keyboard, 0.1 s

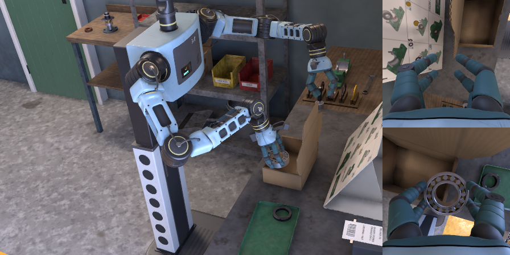R 176 1028 1303, 34 94 -7, -18 0 -98, 70, tips 19 -43 131, 19 43 131, -19 44 131, -19 -44 131. L 383 899 1494, 8 92 -38, -89 25 39, 33, tips 19 25 131, 19 -24 131, -19 -24 131, -19 25 131. Base. Camera 1160, -7 55 83, 99 13 0

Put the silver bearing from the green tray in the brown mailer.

R> d15 f5 w16 x15
